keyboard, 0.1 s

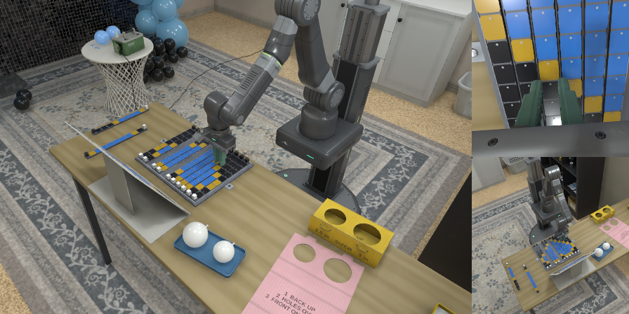R -38 799 936, 1 100 0, -72 0 69, 17. Base. Camera 841, 1 64 77, 100 -2 0

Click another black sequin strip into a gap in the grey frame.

> a7 f4 s7 x17
